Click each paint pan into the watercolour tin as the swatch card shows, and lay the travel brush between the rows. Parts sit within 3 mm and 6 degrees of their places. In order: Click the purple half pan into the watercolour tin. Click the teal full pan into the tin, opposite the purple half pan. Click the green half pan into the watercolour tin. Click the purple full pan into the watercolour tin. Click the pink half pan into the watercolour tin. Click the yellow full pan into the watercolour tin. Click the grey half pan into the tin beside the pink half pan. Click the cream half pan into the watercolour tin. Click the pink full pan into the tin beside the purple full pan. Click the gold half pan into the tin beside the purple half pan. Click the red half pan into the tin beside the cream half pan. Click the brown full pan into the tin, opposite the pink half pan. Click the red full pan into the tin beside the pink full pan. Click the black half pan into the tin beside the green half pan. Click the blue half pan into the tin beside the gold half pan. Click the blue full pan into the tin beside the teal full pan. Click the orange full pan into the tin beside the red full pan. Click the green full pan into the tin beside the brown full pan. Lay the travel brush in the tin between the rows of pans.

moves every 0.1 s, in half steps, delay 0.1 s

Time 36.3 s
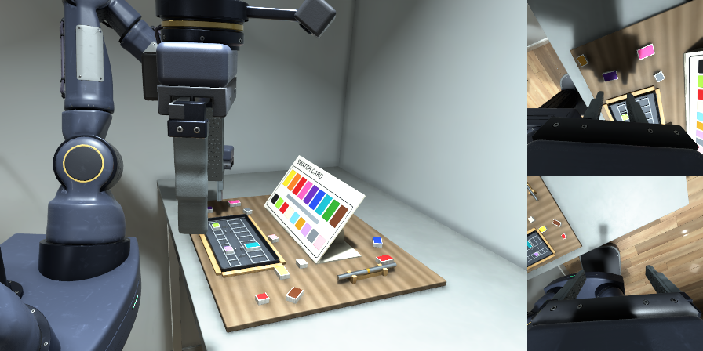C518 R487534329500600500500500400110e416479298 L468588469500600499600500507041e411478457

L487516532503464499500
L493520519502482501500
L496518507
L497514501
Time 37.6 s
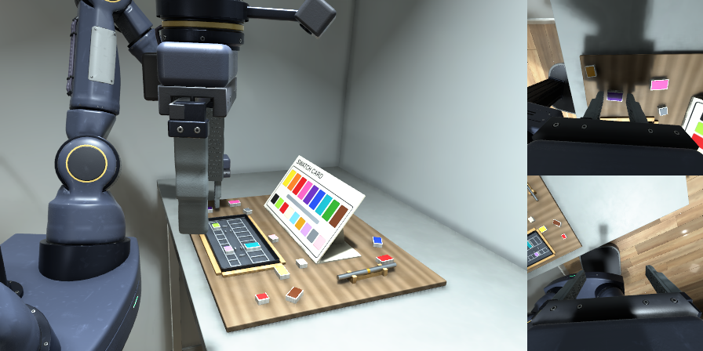C518 R487534329500600500500500400110e416479298 L467598473500600500597500524041e419478459

hold
hold
L498498499500500500460
hold
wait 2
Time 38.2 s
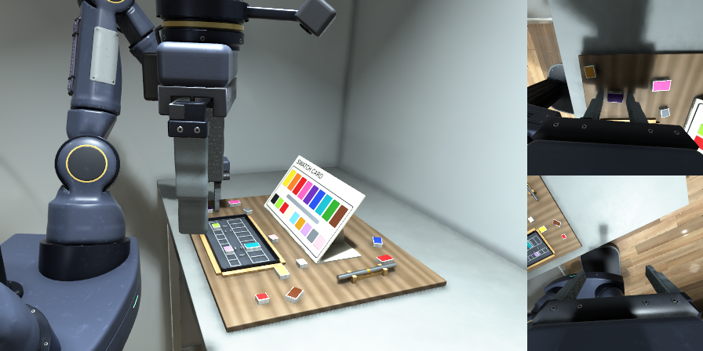C518 R487534329500600500500500400110e416479298 L467598473500600500597500524041e420478459

hold
hold
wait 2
L498490499
L498478499
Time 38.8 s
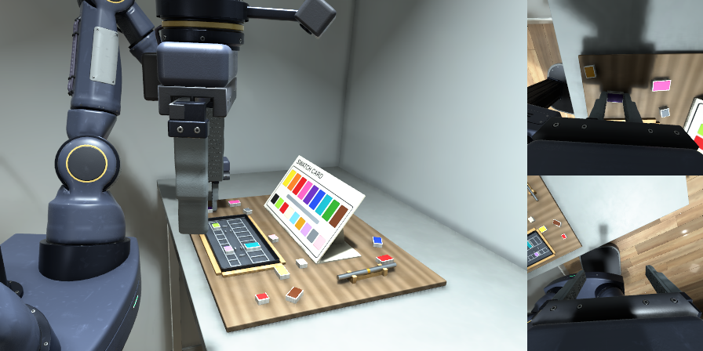C518 R487534329500600500500500400110e416479298 L467598473500600500597500524029e419478459

L503460495
L509452485
L524460465500498500500
L535478447500494500500
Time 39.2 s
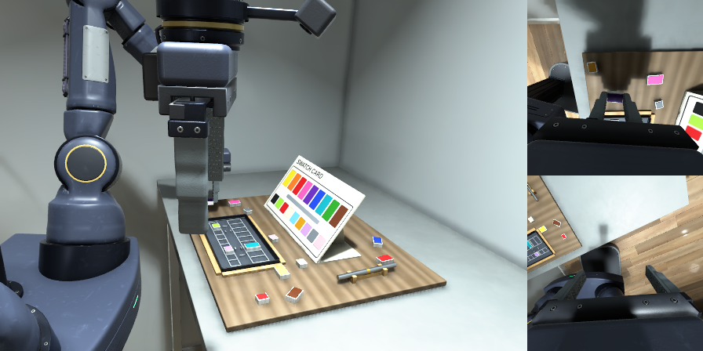C518 R487534329500600500500500400110e416479298 L468590471500600500597500524029e413478457

L550492427500494500500
L559498416500494500500
L562500411498492499500
L562500411498492499500
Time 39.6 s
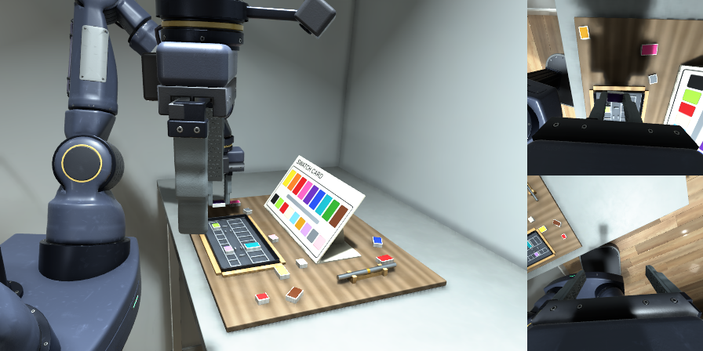C518 R487534329500600500500500400110e416479298 L479589456500600501596500529029e422478459

L559500416498492499500
L552502424498494499500
L538510443
L523518463500498500500
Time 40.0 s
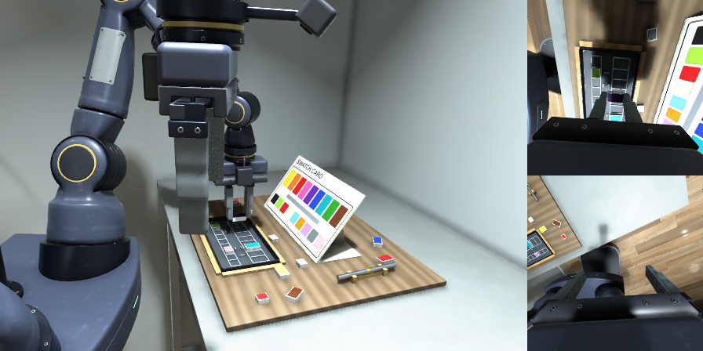C518 R487534329500600500500500400110e415479298 L491589439500600500594500533029e435480457

L511520483
L503518495
L499512502
L497506501
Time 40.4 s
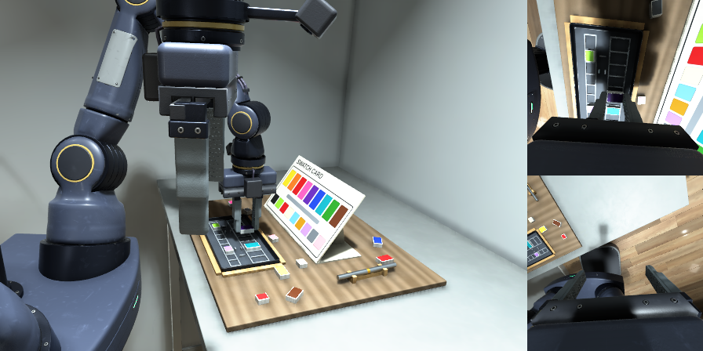C518 R487534329500600500500500400110e415479298 L493593435500600500594500534029e440481456

hold
hold
hold
L499504502498500499500
L497510501
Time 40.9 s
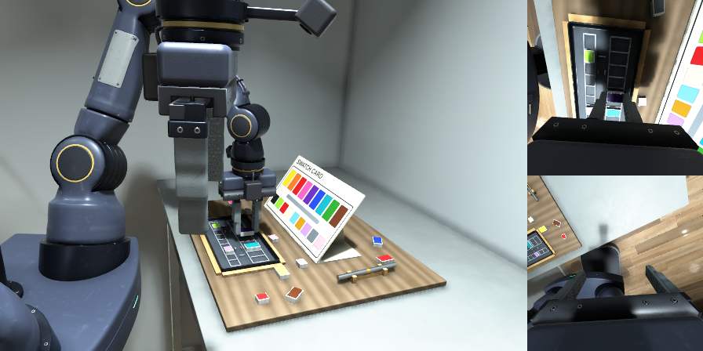C518 R487534329500600500500500400110e415479298 L493594435500600500594500534029e441481456

L497512501498500499500
L498512499
L498512499
L497512501
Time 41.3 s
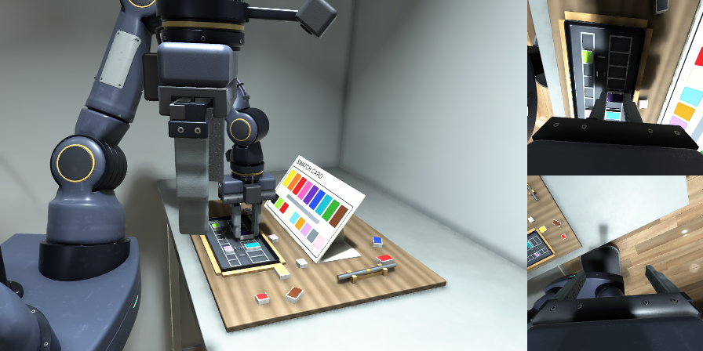C518 R487534329500600500500500400110e416479298 L493597435500600499594500534029e443482456

L497514501
L497520501
L497522501
hold
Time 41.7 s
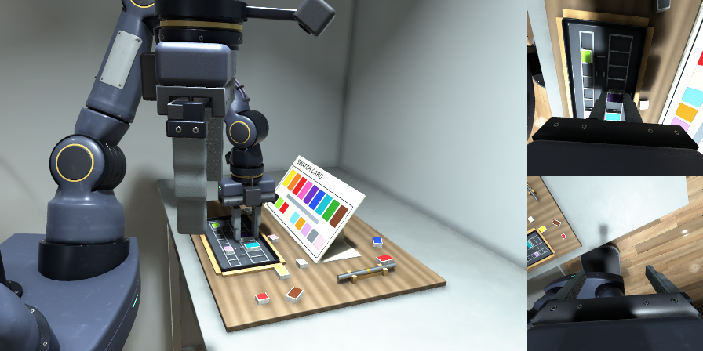C518 R487534329500600500500500400110e416478298 L493597435501600499594499534029e443482456

hold
hold
L497508501
L497502501500500500510
L497500501500500500508
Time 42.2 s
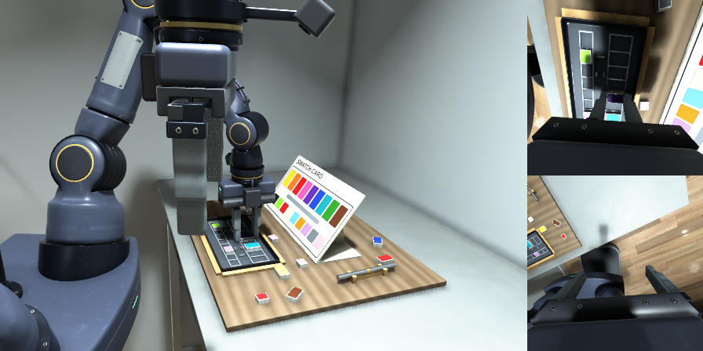C518 R487534329500600500500500400110e415479298 L493598435501600499594500534029e443482456

hold
hold
hold
hold
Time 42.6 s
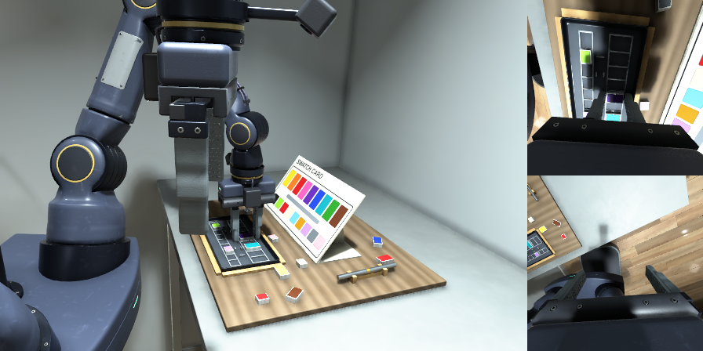C518 R487534329500600500500500400110e416479298 L493598435501600499594500534037e443482456

L500496500
L500488500
L500478500
L500462500500498500500
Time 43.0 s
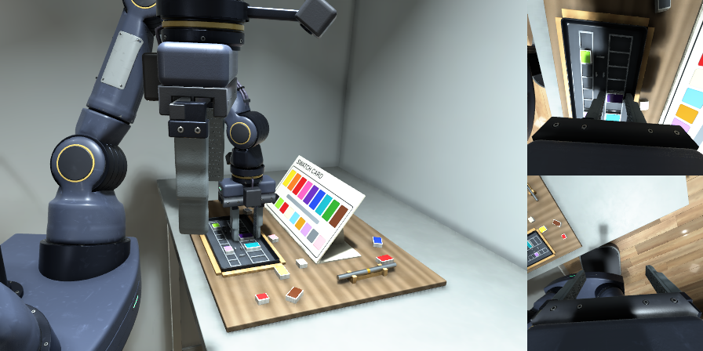C518 R487534329500600500500500400110e415479298 L493596436501600499594500534037e442481456

L507452500500494500486
L521462504500490500500
L535482505500488500500
L551494508502486501500
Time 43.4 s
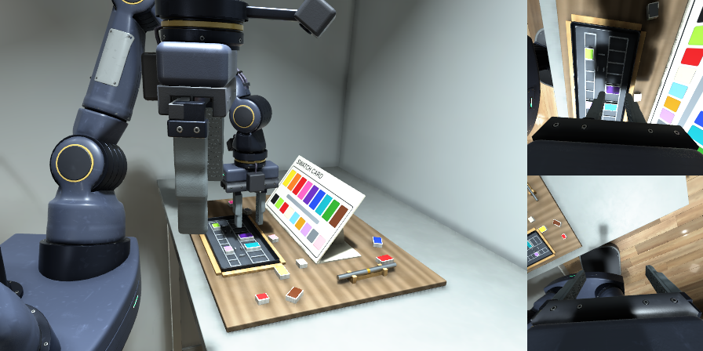C518 R487534329500600500500500400110e415479298 L496589436501600499592500539023e439481456

L559500508502484501500
L550508507500488500500
L532514506500492500500e534514502
L515516502e523510505
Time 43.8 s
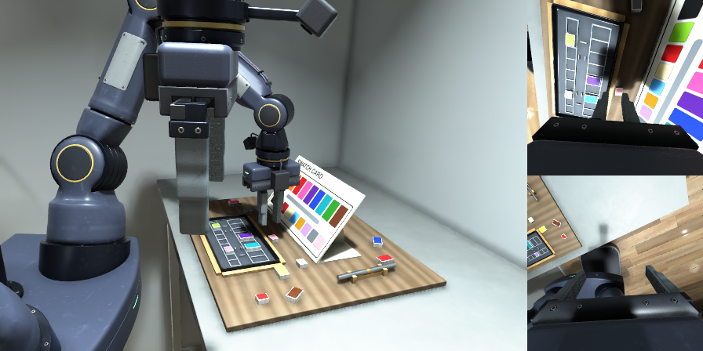C518 R487534329500600500500500400110e415479298 L507590437500600500588500547023e448483455

L504516500
L498510499
L497506501
hold
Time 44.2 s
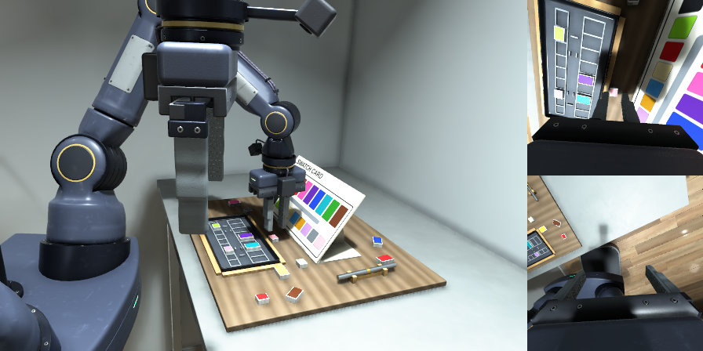C518 R487534329500600500500500400110e415479298 L509592438500600500588500548023e450484455

hold
hold
L497504498
L497510498
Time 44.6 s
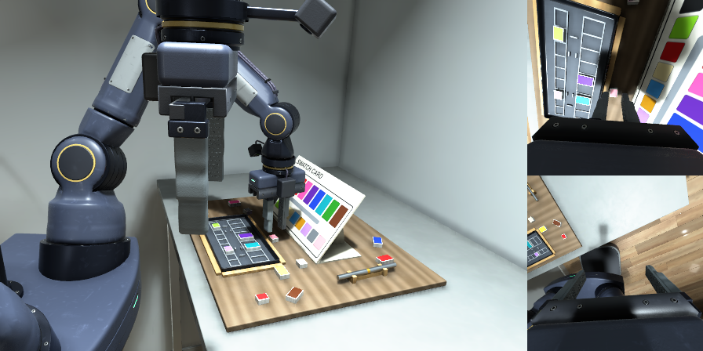C518 R487534329500600500500500400110e415479298 L508593438500600500588500548023e451484455

L496516500
L496518500
L497516498
L498512499
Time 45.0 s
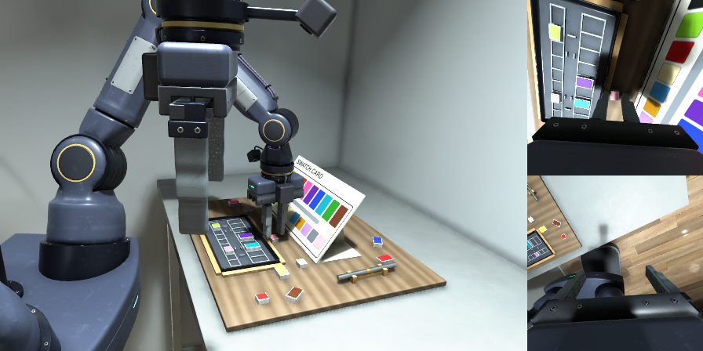C518 R487534329500600500500500400110e415479298 L508597437500600500588500548023e453485455

hold
L497502501
hold
L497500501501498498477
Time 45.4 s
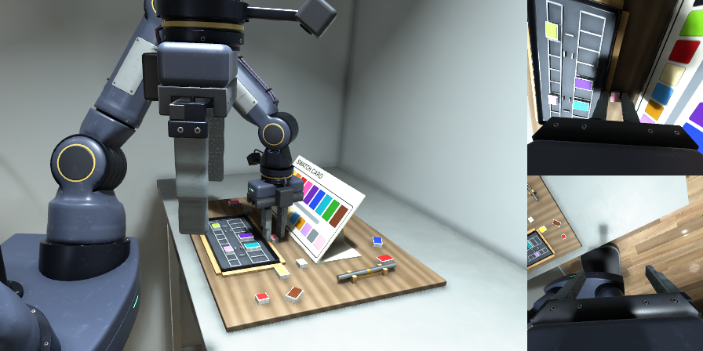C518 R487534329500600500500500400110e415479298 L508598437500600500588500548023e453486455

hold
L498498499500500500500
hold
hold
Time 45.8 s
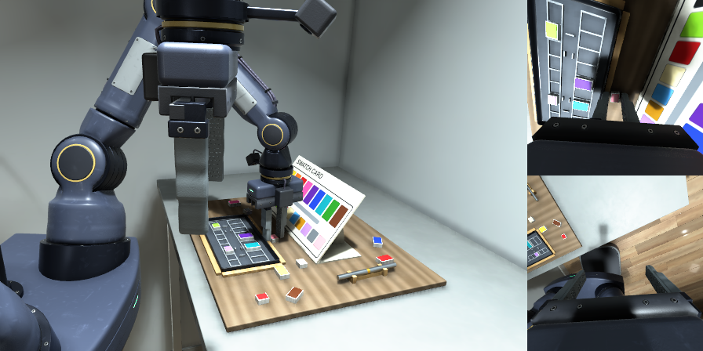C518 R487534329500600500500500400110e415479298 L508598437500600500587500549015e453485455

hold
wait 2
L499490502
L498478499
L494460494500502500500
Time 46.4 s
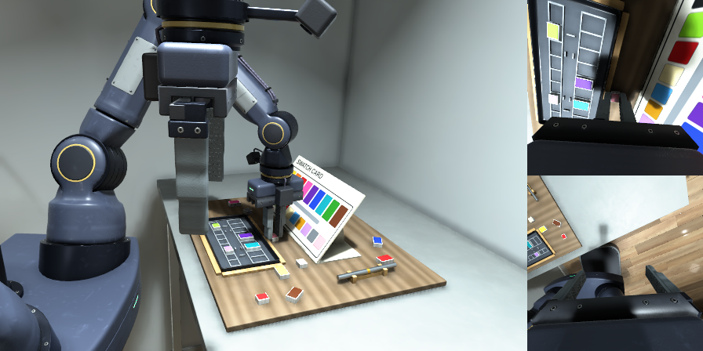C518 R487534329500600500500500400110e415479298 L508596437500600500587500549015e452485455

L490454486
L477464472500506500500
L466480453500510500500
L452492433500512500500
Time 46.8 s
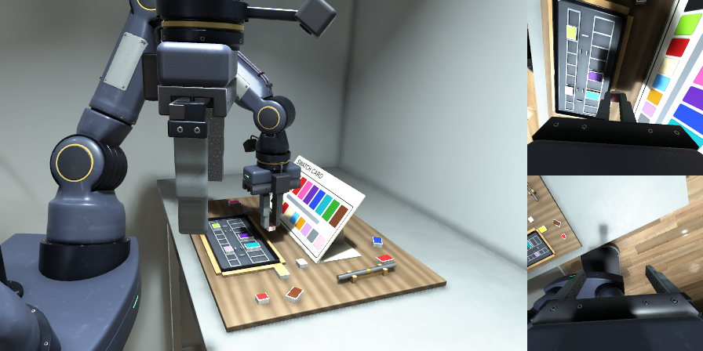C518 R487534329500600500500500400110e415479298 L504589432500600500589500545015e446482454

L444498420500514500500
L442500419500516500500
L445500426500514500500
L459508444499508502500
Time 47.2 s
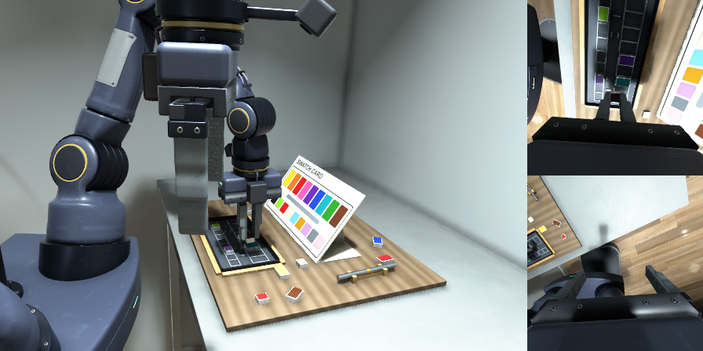C518 R487534329500600500500500400110e415478298 L492589416501600501593499535015e443480450

L473516464
L487520483
L494518494
L497512501
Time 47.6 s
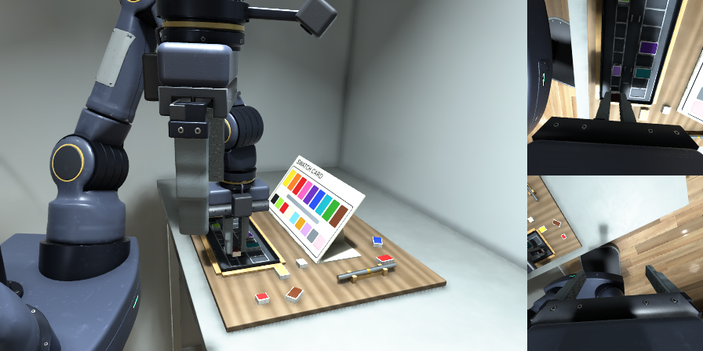C518 R487534329500600500500500400110e416478298 L489592410500600500594500534015e446480448

L497506501
hold
hold
hold
L499504502498502499500
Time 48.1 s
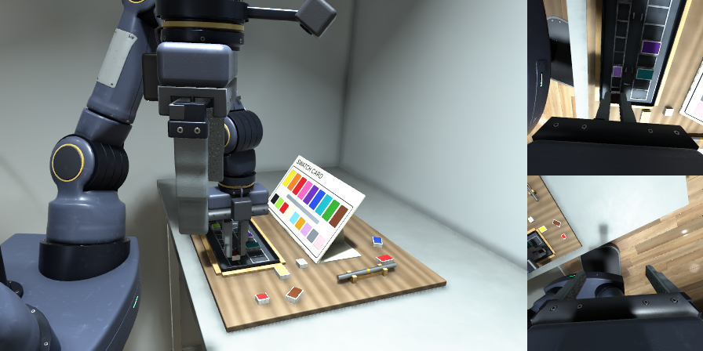C518 R487534329500600500500500400110e415478298 L489593410500600500594500534015e446480448

L498510503
L496512502
L497512501
L498512499
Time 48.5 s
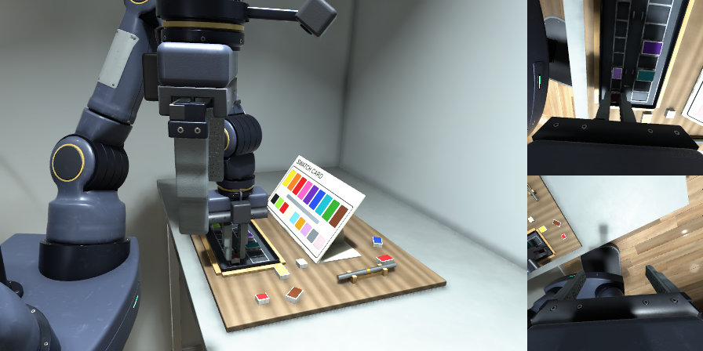C518 R487534329500600500500500400110e415478298 L489596411500600499594500534015e448481447

L500514500
L500514500
L499520502e519508500
L499520502
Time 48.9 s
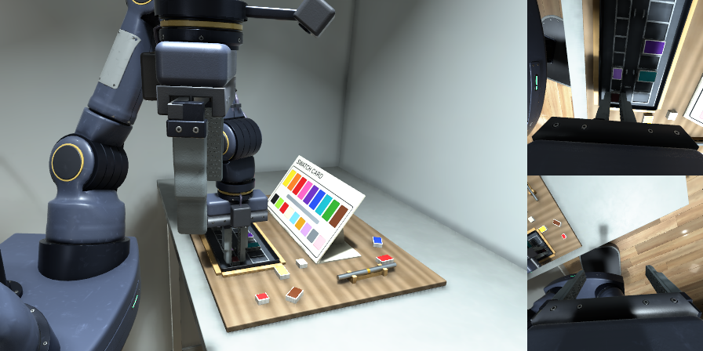C518 R487534329500600500501500400110e415478298 L489597411500600499594500534016e449481447

hold
hold
L499508502
L499502502500500500510
L499500502500500500508
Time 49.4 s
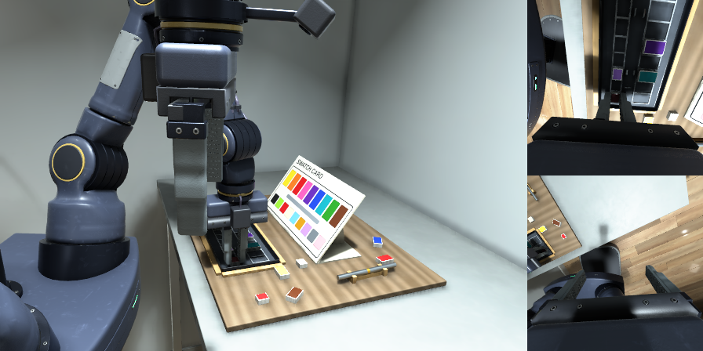C518 R487534329500600500500500400110e415478298 L489597411500600499594500533015e449482448

hold
hold
L497498501
L497488501
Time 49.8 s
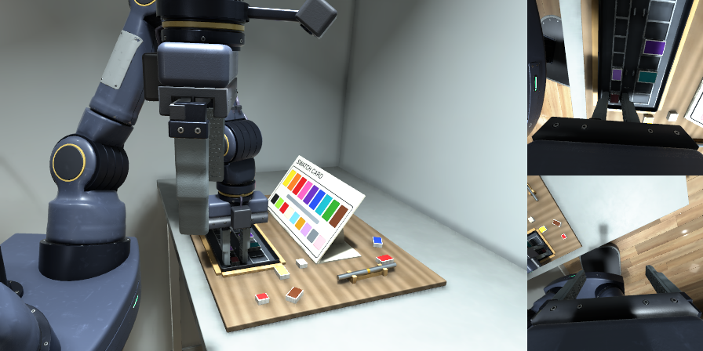C518 R487534329500600500500500400110e416478298 L489597411500600499594500533023e449482448

L498478499
L501466498501508498500
L504462498501520498518
L514468497500542500500
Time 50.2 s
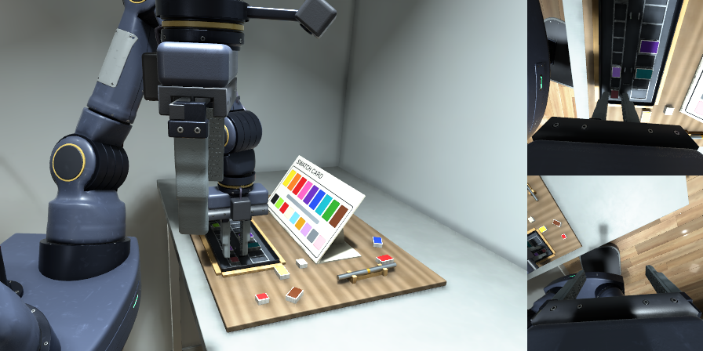C518 R487534329500600500500500400110e415478298 L489591410501600500596499527023e445480449

L525478494502564501500
L534490491502578501500
L535496489500580500500
L538498488500582500500
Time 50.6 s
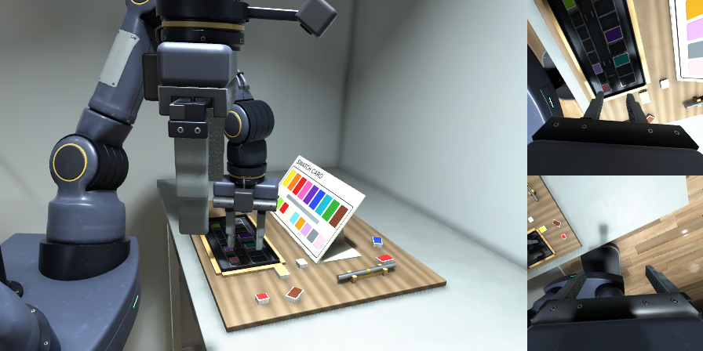C518 R487534329500600500500500400110e415478298 L496589409500600500597500476041e449482450

L537500490500582500500
L538500488500584500500e539522510
L538500488500584500500e538524512
L535500489498576499500e534524509
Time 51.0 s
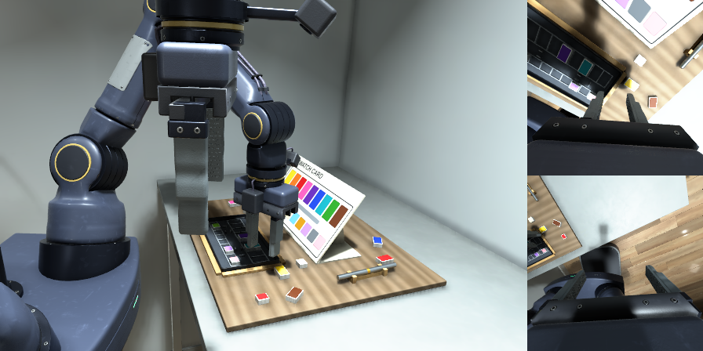C518 R487534329500600500500500400110e415478298 L504589406500600500566500425041e457486451

L532500489500566500500
L529506492500548500500
L523514493500526500500
L512516496500512500500
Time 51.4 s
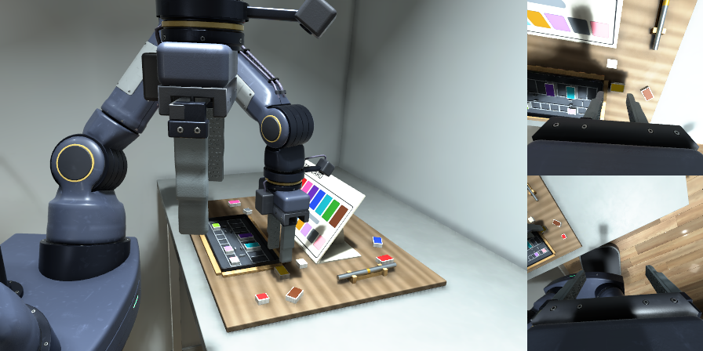C518 R487534329500600500500500400110e415479298 L511590404499600500536500407041e463491452

L504514498
L500510500
L497506501
hold
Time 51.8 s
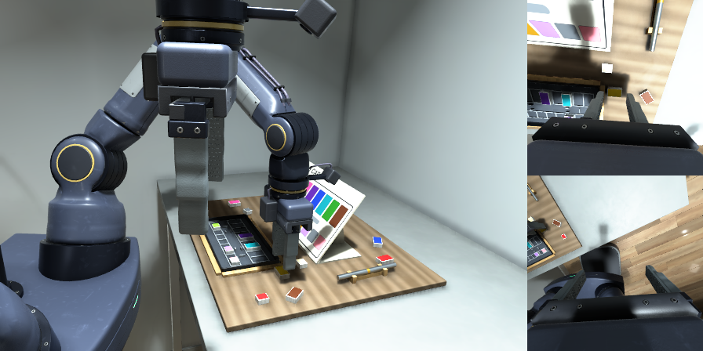C518 R487534329500600500500500400110e415479298 L511593404499600500534500406041e465492451

hold
hold
L497510501
L497520501
L497524501
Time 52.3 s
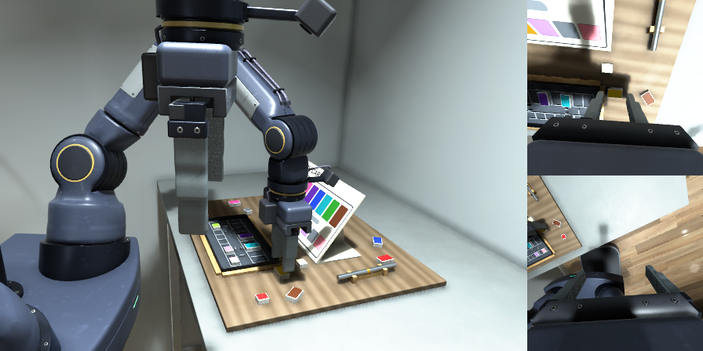C518 R487534329500600500500500400110e415479298 L511595404499600500534500406041e466492451

L497520501
hold
L497504501
L497500501
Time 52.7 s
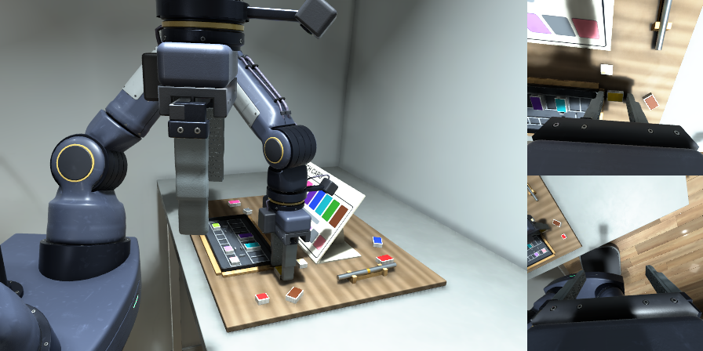C518 R487534329500600500500500400110e415479298 L511598404500600500534500406041e467493450

L497500501498498499460
hold
L499500502500500500500
hold
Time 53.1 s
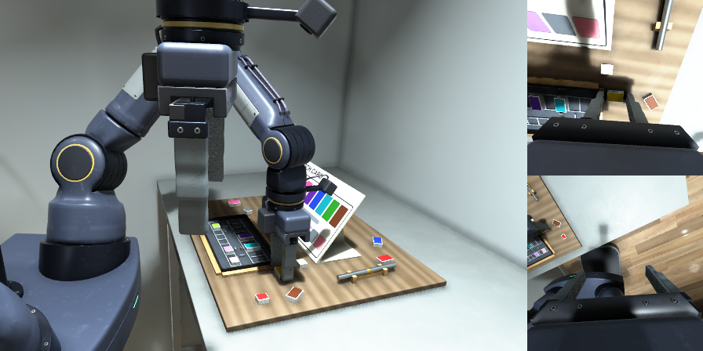C518 R487534329500600500500500400110e415479298 L511598404500600499535499406041e467493450

hold
hold
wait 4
L498486499
L497472501
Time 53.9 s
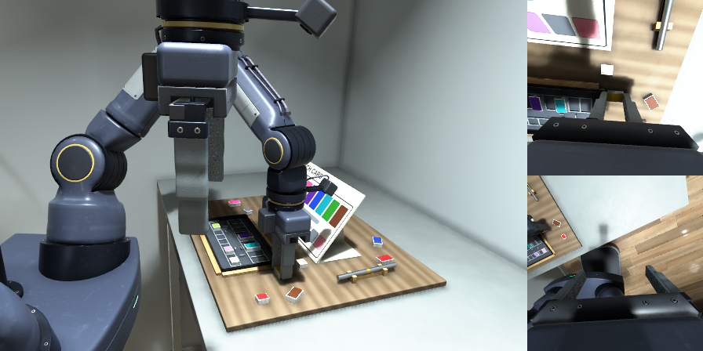C518 R487534329500600500500500400110e415479298 L511598404500600500535500406029e467493450

L494460510501494498500
L487454525500486500500
L475466544500466500500
L467482564500446500500
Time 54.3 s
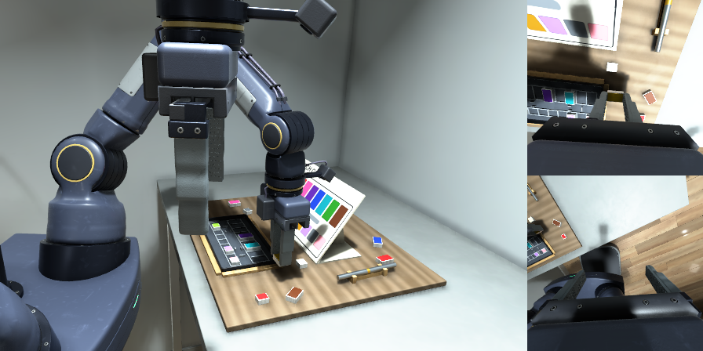C518 R487534329500600500500500400110e415479298 L509590407500600500542500409029e459488453

L460494579500428500500
L457496589500416500500
L453498591500412500500
L453500591500410500500
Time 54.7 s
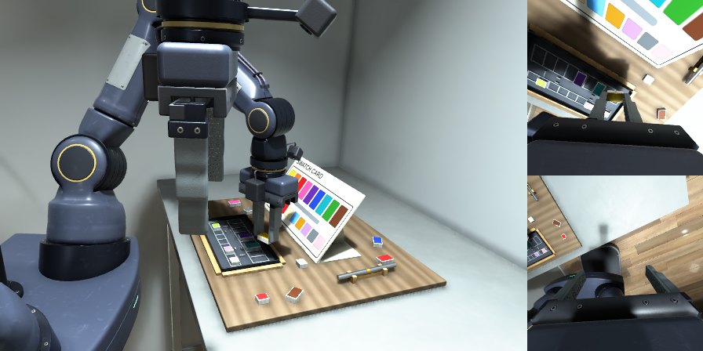C518 R487534329500600500500500400110e415479298 L501588424500600500583499444029e445483457

L455500592500410500500
L457498589500412500500
L456498586500418500500
L458502580501430503500
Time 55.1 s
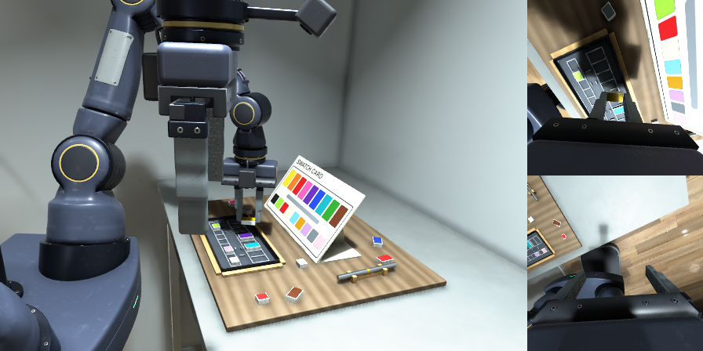C518 R487534329500600500500500400110e415478298 L492588443501600499600499505029e432480459

L467508564502456501500
L475514548500478500500
L485518528500492500500
L493518512
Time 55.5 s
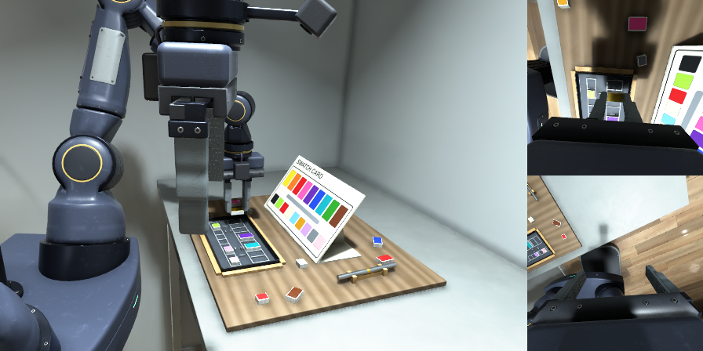C518 R487534329500600500500500400110e416478298 L486591456500600499594500534029e428480460

L496512502
L497506501
L500502500
hold
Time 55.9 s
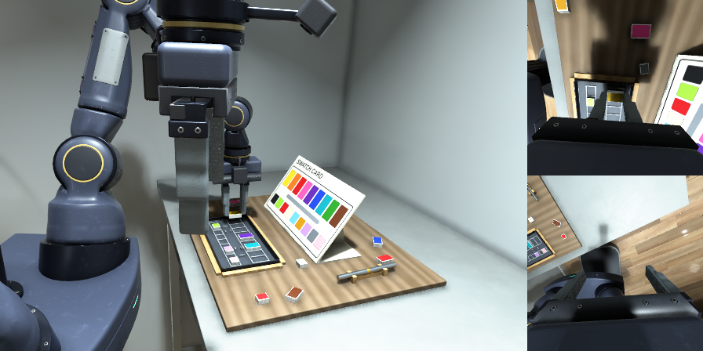C518 R487534329500600500500500400110e416478298 L485593457500600499594500534029e430480460

hold
hold
L499504497
L499510497498500499500
L498514496
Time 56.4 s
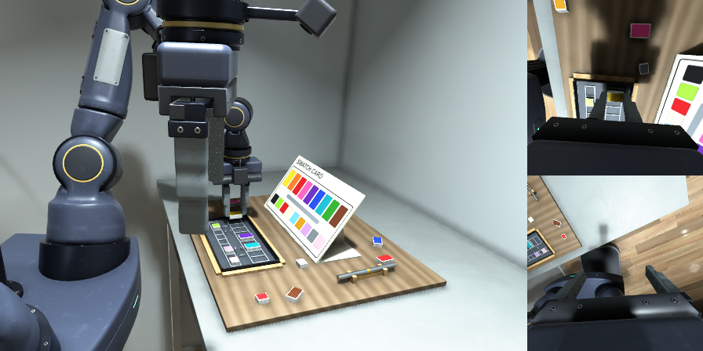C518 R487534329500600500500500400110e416478298 L486594456500600499594500533029e431480461

L498514499
L498512499
L497512501
L498516499
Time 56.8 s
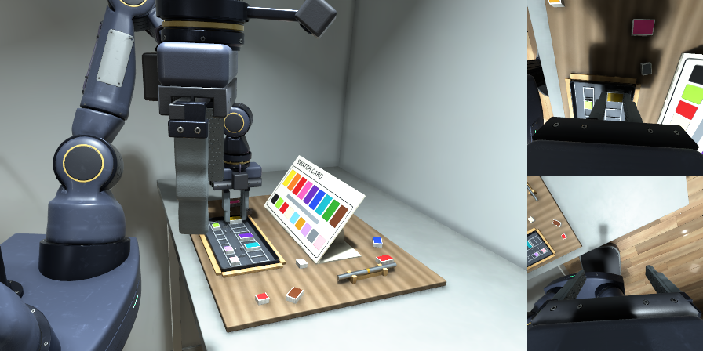C518 R487534329500600500500500400110e416478298 L486597456500600499594500533029e433481461

L498522499
L497522501
L497520501498500499500
hold
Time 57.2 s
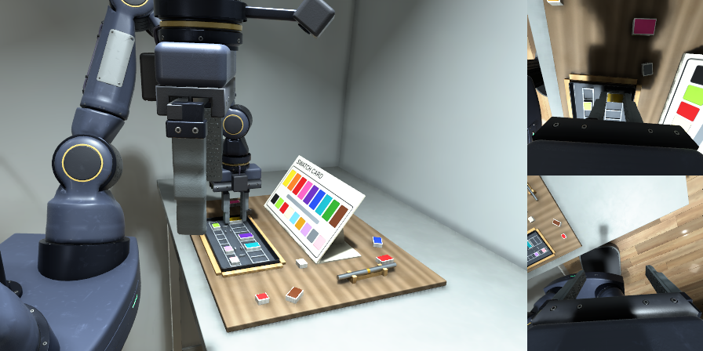C518 R487534329500600500500500400110e415478298 L486598456501600499594500534029e433481461

hold
L498508499
L498502499499500502510
L498500499500500500508
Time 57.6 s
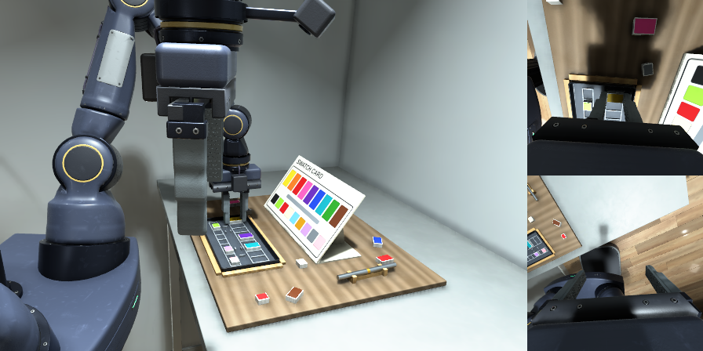C518 R487534329500600500500500400110e415479298 L486598456501600498594500534029e433481461

hold
hold
L497496501
L497486501
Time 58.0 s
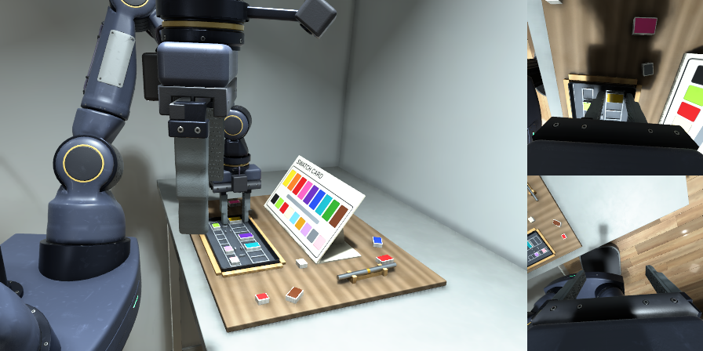C518 R487534329500600500500500400110e416479298 L486598456501600499594499534037e433481461

L498476499500498500500
L501460503500494500500
L503452511500490500490
L509464527502484501500
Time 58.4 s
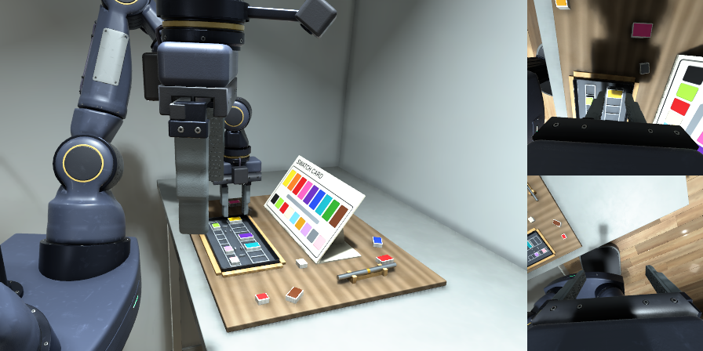C518 R487534329500600500500500400110e416478298 L486590457501600499593499537027e427479460

L515484544502476501500
L521496560502472501500
L525500565502470501500
L519508552502478501500
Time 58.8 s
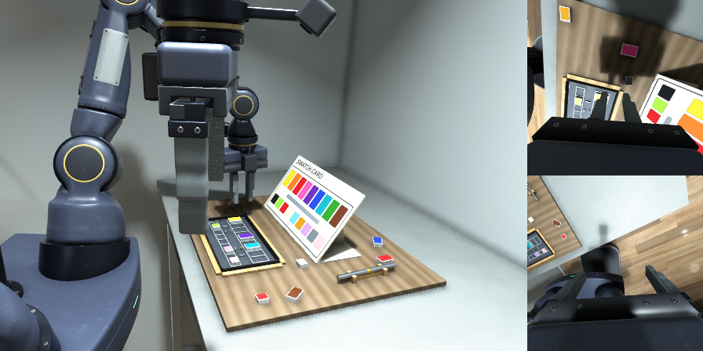C518 R487534329500600500500500400110e415478298 L491589468500600500584500554027e430480461

L513514536502488501500e521510515
L506518518500494500500
L501516506
L498512499
